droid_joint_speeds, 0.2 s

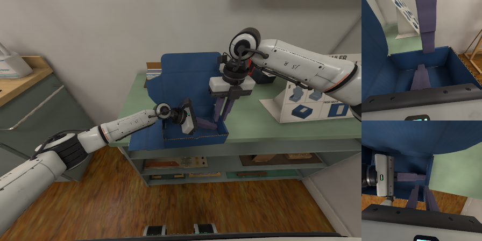R joints 89 36 -79 94 -90 100 53, 486 -170 105, 0 0 -100, 8 -100 0, 20. L joints 60 15 -76 76 -77 37 -50, 511 -167 19, 8 -88 -47, -100 -9 0, 0. Torso joints 305. Base. Head -2 47. Camera 149 -2 453, 68 -2 -73, -3 -100 0

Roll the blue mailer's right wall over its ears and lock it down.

[0.01, 0.00, 0.00, 0.02, 0.00, 0.01, 0.02, 0.84, 0.16, 0.22, 0.03, 0.22, 0.06, 0.21, 0.10, 1.00, 0.001, 0.000, 0.000, 0.00, 0.00, 0.00]
